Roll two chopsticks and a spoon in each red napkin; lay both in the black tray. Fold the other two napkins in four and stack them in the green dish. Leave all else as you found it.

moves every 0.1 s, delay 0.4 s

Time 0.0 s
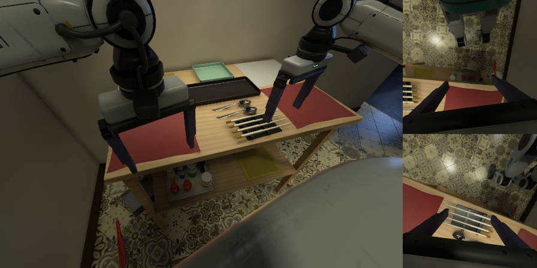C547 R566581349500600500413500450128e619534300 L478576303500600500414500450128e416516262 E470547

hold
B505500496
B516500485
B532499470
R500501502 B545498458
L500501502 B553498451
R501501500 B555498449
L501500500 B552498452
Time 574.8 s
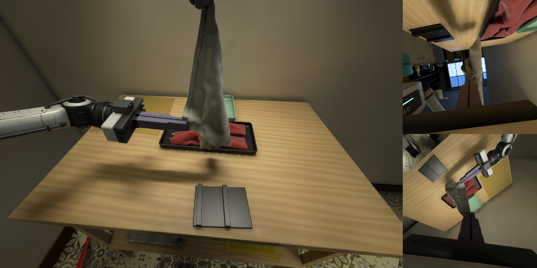C543 R500504326504585552435462566002e560470256 L491562325599507492508500600002e377539275 E506543

hold
hold
hold
hold
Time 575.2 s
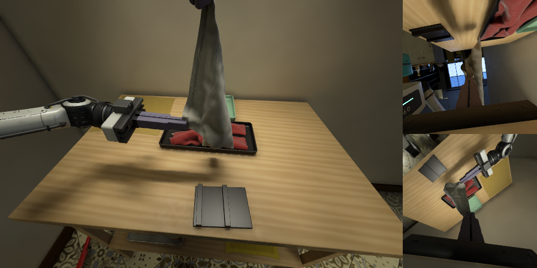C543 R500504326504585552435462566002e560470256 L491562325599507492508500600002e377539275 E506543

hold
hold
hold
hold
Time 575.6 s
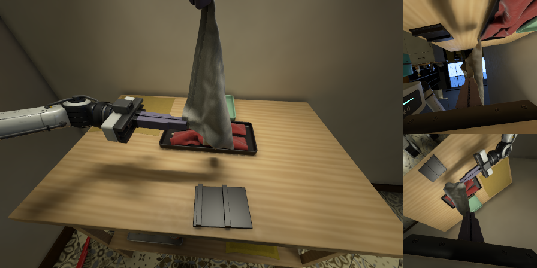C543 R500504326504585552435462566002e560470256 L491562325599507492508500600002e377539275 E506543

hold
hold
hold
hold
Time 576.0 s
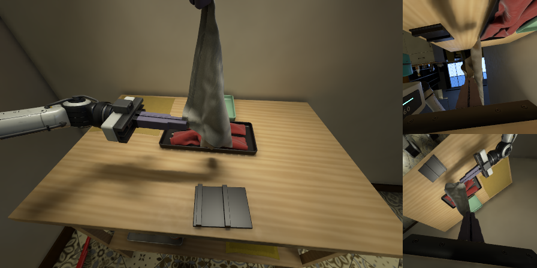C543 R500504326504585552435462566002e560470256 L491562325599507492508500600002e377539275 E506543

hold
hold
hold
hold
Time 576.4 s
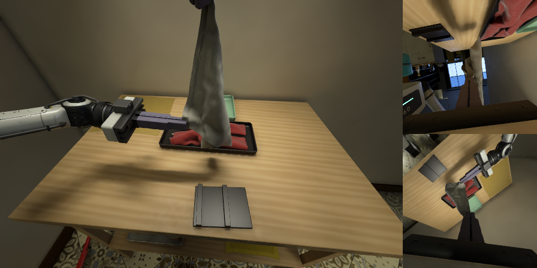C543 R500504326504585552435462566002e560470256 L491562325599507492508500600002e377539275 E506543

hold
hold
hold
hold
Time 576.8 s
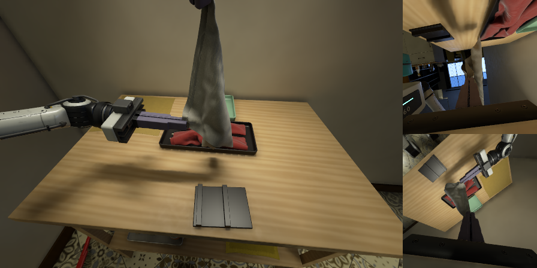C543 R500504326504585552435462566002e560470256 L491562325599507492508500600002e377539275 E506543

hold
L498500500
L496500500
L495500501
L494499501500500500510
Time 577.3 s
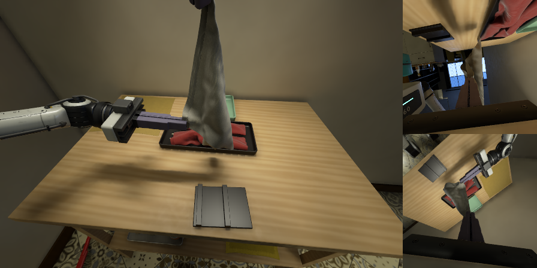C543 R500504326504585552435462566002e560470256 L491562325599507492508500600002e377539275 E506543

L495499501
L497500500500500500522
L498500500
hold
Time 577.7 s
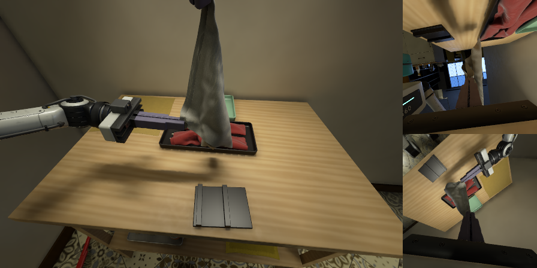C543 R500504326504585552435462566002e560470256 L489562326599507492508500600002e376539274 E506543

L500500500
hold
hold
hold
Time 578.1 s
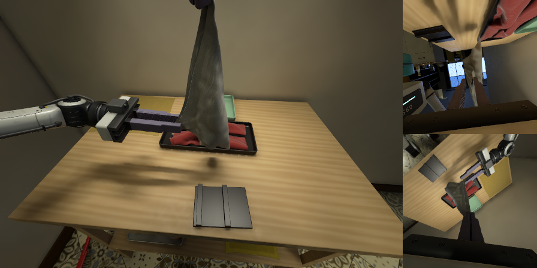C543 R500504326504585552435462566002e560470256 L488562326599507493508500600024e375539274 E506543

hold
hold
hold
hold
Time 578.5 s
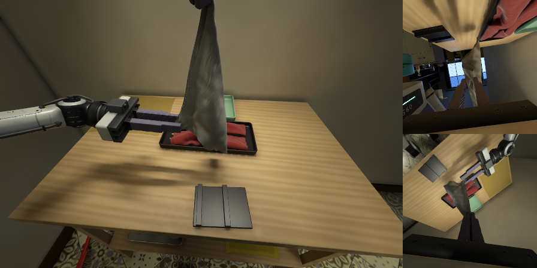C543 R500504326504585552435462566002e560470256 L488562326599507492508500600024e376539274 E506543

hold
hold
hold
hold
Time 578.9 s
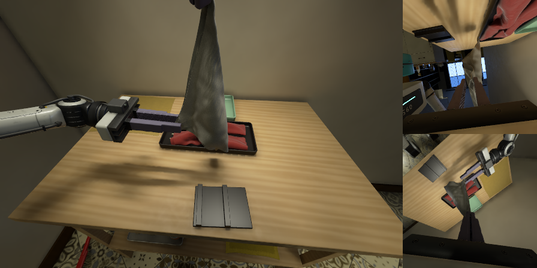C543 R500504326504585552435462566002e560470256 L488562326599507492508500600024e376539274 E506543

hold
hold
hold
hold
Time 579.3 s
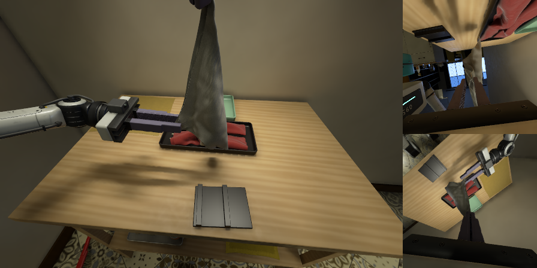C543 R500504326504585552435462566002e560470256 L488562326599507492508500600024e376539274 E506543

hold
hold
hold
hold
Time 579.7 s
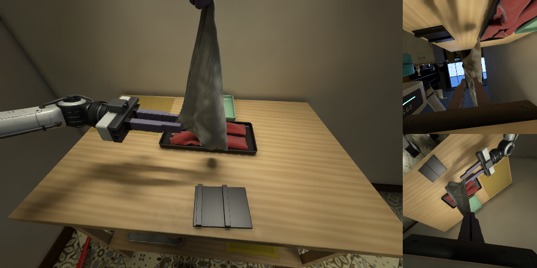C543 R500504326504585552435462566002e560470256 L488562326599507492508500600024e376539274 E506543

hold
hold
hold
hold
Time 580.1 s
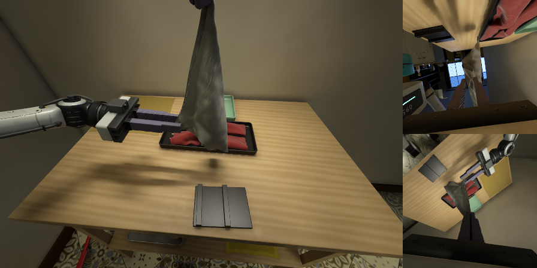C543 R500504326504585552435462566002e560470256 L488562326599507492508500600024e376539274 E506543

hold
L499501500500500499500
L497502501500501498500
L494503502499501496500
L492504502499500495500
